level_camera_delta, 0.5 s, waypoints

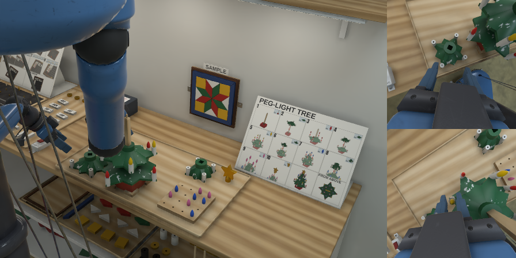R -215 814 1310, 33 91 25, 61 0 -79, 25. L -435 848 1264, 52 81 28, 47 0 -88, 62. Base. Camera 989, 2 52 85, 100 -4 0

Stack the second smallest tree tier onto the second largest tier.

R498476499 L517503512502497498500 B500500500
